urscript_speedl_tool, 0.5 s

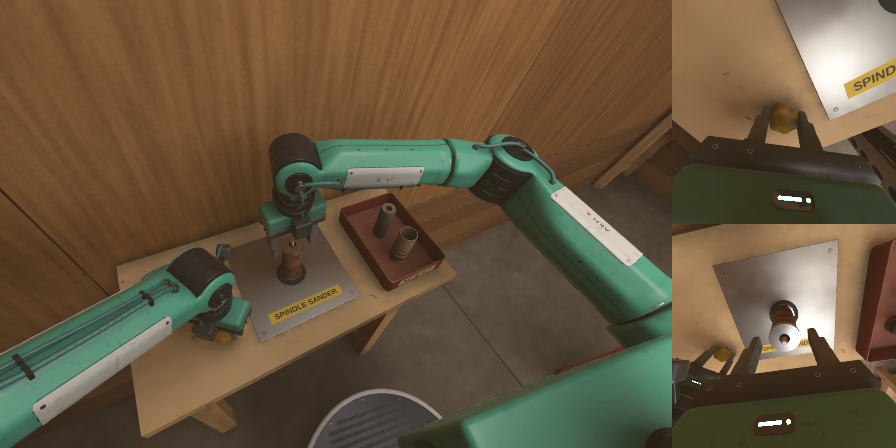R -21 510 353, 0 100 2, 87 -1 49, 68. L -140 616 209, 0 100 0, 98 0 -20, 38. Base. Camera 638, 10 77 63, 99 -13 0

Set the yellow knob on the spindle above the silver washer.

speedl(in_tool([-0.016, 0.069, -0.079, 0.00, 0.00, 0.00]), a=5) # right
rq_move(1) # right
speedl(in_tool([0.037, 0.019, -0.083, 0.00, 0.00, -0.53]), a=5) # left
rq_move(255) # left
set_base([0.000, 0.000, 0.000])
